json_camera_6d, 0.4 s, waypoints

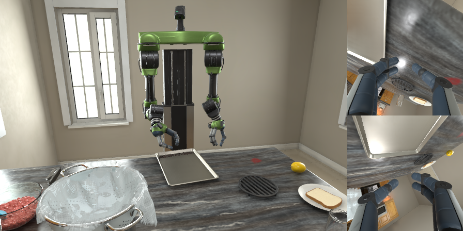R -1 154 1164, 66 66 -35, 73 -47 50, 28, tips 0 -23 145, 12 22 147, -12 22 147. L 271 171 1351, -4 98 -21, 87 14 48, 28, tips 0 23 146, 12 -22 147, -12 -22 147. Camera 633, -2 -96 -27
{"right": {"position": [-0.001, 0.154, 1.164], "rotation": [-0.167, 0.587, 0.793, 0.728, -0.469, 0.500], "gripper": 0.028, "thumb": [0.000, -0.023, 0.145], "index": [0.012, 0.022, 0.147], "middle": [-0.012, 0.022, 0.147]}, "left": {"position": [0.271, 0.171, 1.351], "rotation": [-0.498, 0.158, 0.853, 0.866, 0.141, 0.480], "gripper": 0.028, "thumb": [0.000, 0.023, 0.146], "index": [0.012, -0.022, 0.147], "middle": [-0.012, -0.022, 0.147]}}

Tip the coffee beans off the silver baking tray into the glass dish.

{"right": {"position": [-0.033, 0.239, 1.175], "rotation": [-0.211, 0.133, 0.968, 0.874, -0.418, 0.248], "gripper": 0.028, "thumb": [0.000, -0.023, 0.146], "index": [0.012, 0.022, 0.147], "middle": [-0.012, 0.022, 0.147]}, "left": {"position": [0.206, 0.190, 1.370], "rotation": [-0.338, 0.040, 0.940, 0.923, 0.208, 0.323], "gripper": 0.028, "thumb": [0.000, 0.023, 0.146], "index": [0.012, -0.022, 0.147], "middle": [-0.012, -0.022, 0.147]}}
